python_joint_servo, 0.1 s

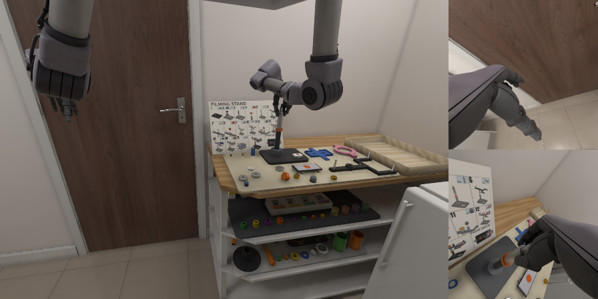R joints -3 13 101 -25 -95 85, 380 -445 246, 0 0 -100, 6 -100 0, 20, tips 15 28 125, 22 63 126, 5 63 126, -12 43 55, -28 40 51. L joints 21 21 79 22 -64 -4, 593 425 273, 0 0 -100, -100 0 0, 96, tips 15 12 123, 26 -105 124, 5 -106 125, -16 -106 122, -40 -102 103. Torso joints 788. Base. Camera -395 246 471, 83 -41 -38, -44 -90 1
right.servo_j([-0.058, 0.219, 1.761, -0.432, -1.658, 1.480])
right.gripper.move(0.020)
right.move_thumb(0.015, 0.028, 0.125)
right.move_index(0.022, 0.063, 0.126)
right.move_middle(0.005, 0.063, 0.126)
right.move_ring(-0.012, 0.043, 0.055)
right.move_little(-0.028, 0.040, 0.051)
left.servo_j([0.370, 0.363, 1.374, 0.391, -1.111, -0.077])
left.gripper.move(0.096)
left.move_thumb(0.015, 0.012, 0.123)
left.move_index(0.026, -0.105, 0.124)
left.move_middle(0.005, -0.106, 0.125)
left.move_ring(-0.016, -0.106, 0.122)
left.move_little(-0.040, -0.102, 0.103)
torso.move(0.788)
base.move(0.000, 0.000, 0.000)

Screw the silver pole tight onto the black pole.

right.servo_j([-0.191, 0.302, 1.877, -0.307, -1.430, 1.212])
right.move_thumb(0.015, 0.028, 0.124)
right.move_index(0.022, 0.063, 0.125)
right.move_middle(0.005, 0.064, 0.125)
right.move_ring(-0.012, 0.042, 0.056)
left.servo_j([0.369, 0.362, 1.375, 0.391, -1.112, -0.077])
